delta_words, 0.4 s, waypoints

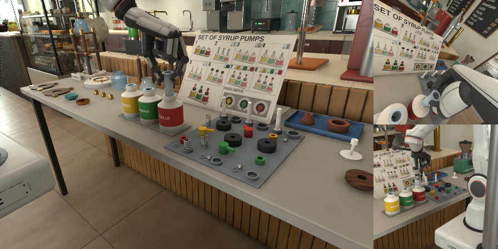R -67 162 727, 7 100 -1, 100 -7 0, 18, tips 21 48 176, 33 89 178, 9 86 178, -14 61 80, -31 60 72. Base. Camera 338, -2 41 91, 100 4 0

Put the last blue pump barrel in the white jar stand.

R down 10 away 1 close 15t501512497i499494498m500494497r500500500l501500500
